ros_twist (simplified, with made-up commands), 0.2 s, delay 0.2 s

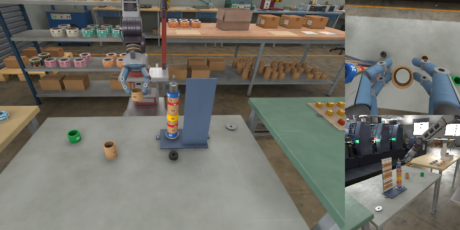R 919 65 1004, 57 6 -82, 11 -99 0, 42, tips 18 -29 147, 18 29 147, -18 30 147, -18 -31 147. Base. Camera 1618 167 1368, -82 6 -57, 5 100 2

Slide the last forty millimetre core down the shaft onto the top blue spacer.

twist: {linear: {x: -0.010, y: 0.168, z: 0.168}, angular: {x: -0.02, y: -0.01, z: 0.26}}
gripper: {position: 0.042}
thumb: {thumb_x: 0.000, thumb_y: 0.000, thumb_z: 0.000}
index: {index_x: 0.000, index_y: 0.000, index_z: 0.000}
middle: {middle_x: 0.000, middle_y: 0.000, middle_z: 0.000}
ring: {ring_x: 0.000, ring_y: 0.006, ring_z: 0.000}
cmd_vel: {linear: {x: 0.000, y: 0.000}, angular: {z: 0.00}}
